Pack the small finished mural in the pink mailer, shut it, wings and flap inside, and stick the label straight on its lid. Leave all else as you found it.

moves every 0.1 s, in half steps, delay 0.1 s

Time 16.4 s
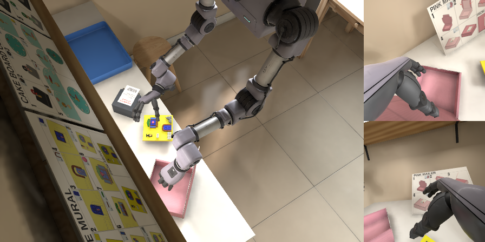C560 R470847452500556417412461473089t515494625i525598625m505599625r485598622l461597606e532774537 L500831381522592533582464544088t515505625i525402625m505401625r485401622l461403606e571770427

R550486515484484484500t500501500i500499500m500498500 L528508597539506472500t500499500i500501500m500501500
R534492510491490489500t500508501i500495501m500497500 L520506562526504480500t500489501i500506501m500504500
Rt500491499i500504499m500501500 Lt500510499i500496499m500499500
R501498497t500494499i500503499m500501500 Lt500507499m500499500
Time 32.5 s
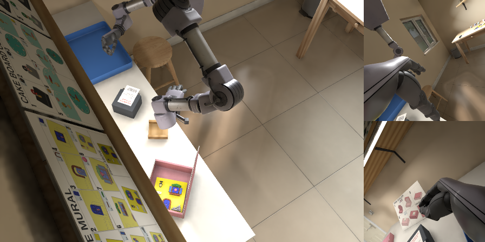C560 R418836545526512404404490473000t514543623i521553626m505552625r489551622l471552609e490783601 L507826465515589543481545413096t515512623i526396625m505394626r484393622l460398603e544735410

L499498503503500501500
hold
B500501501
B500504505
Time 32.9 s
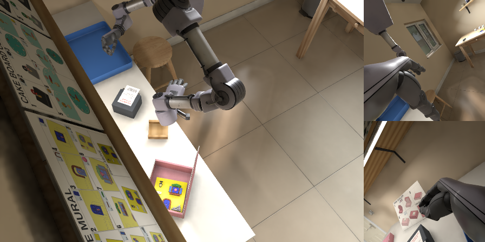C560 R418836545526512404404490473000t514543623i521553626m505552625r489551622l471552609e490783601 L507824469515587546481549415096t515512623i526396625m505394626r484393622l460398603e545735411

B501511513
L501500497 B503521524
B505530535
B506538545
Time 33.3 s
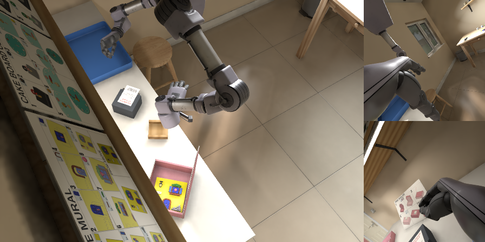C560 R417836538529512405405490469000t514543623i521553626m505552625r489551622l471552609e487783596 L510824465513587547485549414096t515512623i526396625m505394626r484393622l460398603e549735408

B506545554
B506552561
B506557567
B507562573
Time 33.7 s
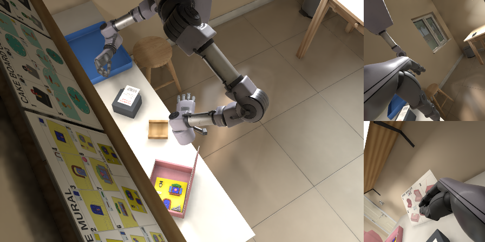C560 R417836505544512411411490455000t514543623i521553626m505552625r489551622l471552609e476783574 L519824447506587548498549413096t515512623i526396625m505394626r484393622l460398603e567735398

B507565577
B507567579
B507568581
B507568581
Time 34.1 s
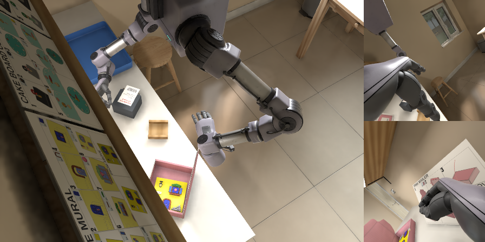C560 R425836459563512423424490436000t514543623i521553626m505552625r489551622l471552609e468783540 L538824426495587549518549415096t515512623i526396625m505394626r484393622l460398603e595735388

B507566578
B507562574
Rt501504499 B506559570
B506553563
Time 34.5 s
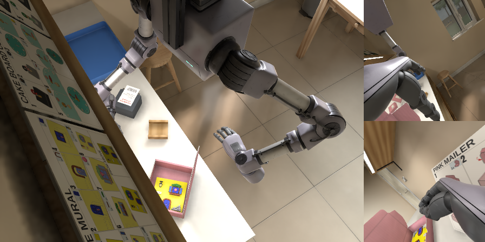C560 R444836414579512440441490420000t514543623i521553626m505552625r489551622l471552609e467783503 L562824408483587546538549421096t515512623i526396625m505394626r484393622l460398603e626735386

B506547556
Ri500497499 B505539547
B504532538
B504524528
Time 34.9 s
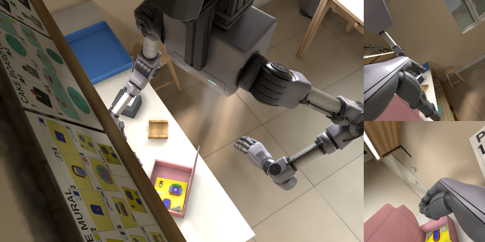C560 R465836385588512454455490411000t514543623i521553626m505552625r489551622l471552609e472783476 L582824400476587542550549429096t515512623i526396625m505394626r484393622l460398603e649735388

Rt501503499 B503514518
B501505507
hold
hold
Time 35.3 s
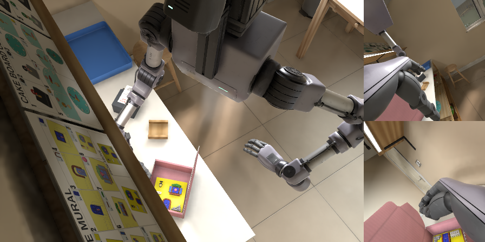C560 R473836376591512460461490409000t514543623i521553626m505552625r489551622l471552609e474783467 L589824397473587541555549432096t515512623i526396625m505394626r484393622l460398603e657735390

hold
hold
R533500509501498495500 L459510489511482515500
R565500520503494489500i500498499 L417520481524462530500
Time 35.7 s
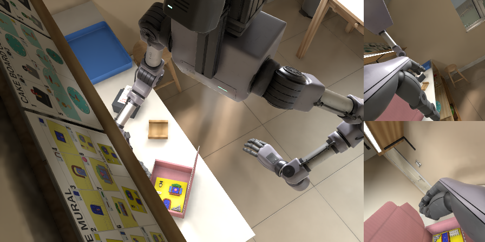C560 R473836377591512459460490409000t514543623i521553626m505552625r489551622l471552609e474783468 L588824398474587541555549432096t515512623i526396625m505394626r484393622l460398603e656735390

R578500526505494485500 L401522477530456536500
R578498522505494485500 L397520474529456538500
R579496521505494488500 L396520472530454540500
R577496525505494488500t500503499 L398522476530454540500
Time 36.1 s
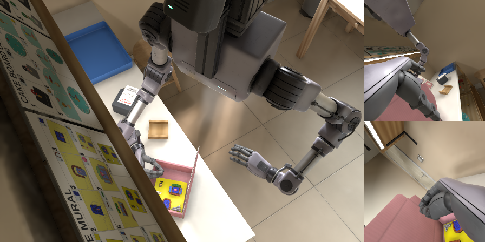C560 R488836381593504463463497407000t515543623i521553625m505552625r489551622l471552609e485783472 L568828393441568544555573461096t515512623i526396625m505394626r484393622l460398603e644754400

R575496526506494487500 L399520478529458538500
R577494525506494487500 L395518478528458537500
R577494525506494487500 L396516480527458535500
R572494525507494489500 L404516482528460532500
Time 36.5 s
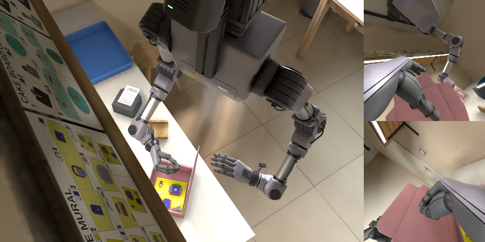C560 R503835386594498467467503406000t514543623i521553625m505552625r489551622l471552609e497781476 L547830388415541534540591492096t515512623i526396625m505394626r484393622l460398603e622772406

R541496515 L441510490518476519500
R514498504 L479502496
L502500499499498498500
hold
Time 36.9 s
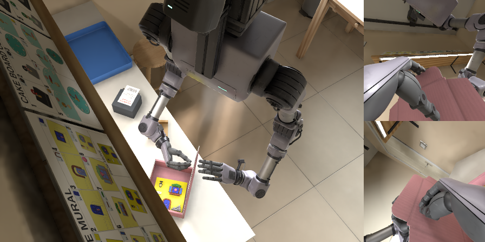C560 R515833390595494469470509405000t514543623i521553625m505552625r489551622l471552609e505779478 L530832384403518518521597514096t515512623i526396625m505394626r484393622l460398603e607779406

hold
hold
L500500500
L492502502500500504500
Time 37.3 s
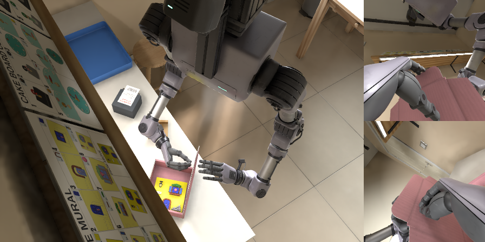C560 R515833390595494470470509405000t514543623i521553625m505552625r489551622l471552609e505779478 L531832384403519517522597514096t515512623i526396625m505394626r484393622l460398603e608778406

L480504505503498510500
L469504506503498512500
L467502507503498512500
L470502508502498508500
